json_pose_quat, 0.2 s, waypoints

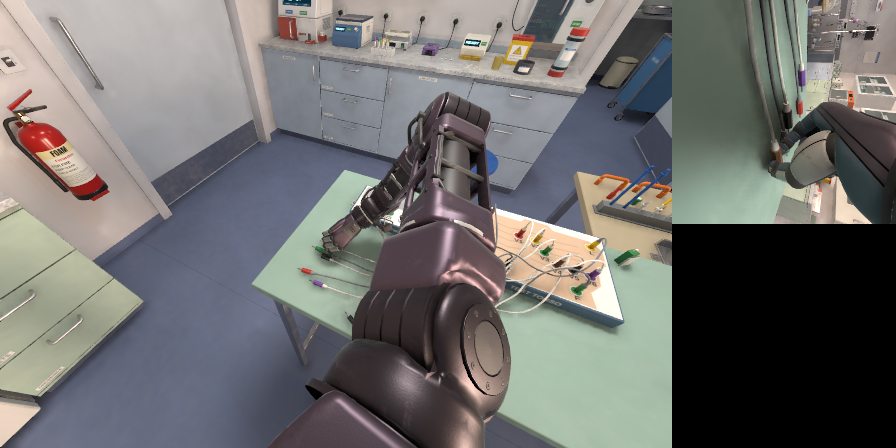R 351 -414 860, 71 7 -70, -10 99 0, 2, tips 12 29 104, 13 50 104, 6 37 60, -8 33 53, -18 33 48. Base. Head -56 48. Camera 93 -68 1412, 37 -56 -74, -83 -55 0
{"arm": {"position": [0.351, -0.414, 0.860], "rotation": [0.384, -0.048, 0.922, 0.020], "gripper": 0.002, "thumb": [0.012, 0.029, 0.104], "index": [0.013, 0.050, 0.104], "middle": [0.006, 0.037, 0.060], "ring": [-0.008, 0.033, 0.053], "little": [-0.018, 0.033, 0.048]}, "base": [0.000, 0.000, 0.000], "head": [-0.986, 0.830]}

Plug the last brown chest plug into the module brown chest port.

{"arm": {"position": [0.351, -0.414, 0.864], "rotation": [0.383, -0.048, 0.922, 0.020], "gripper": 0.000, "thumb": [0.013, 0.037, 0.102], "index": [0.014, 0.042, 0.102], "middle": [0.006, 0.037, 0.057], "ring": [-0.008, 0.033, 0.052], "little": [-0.017, 0.033, 0.046]}}
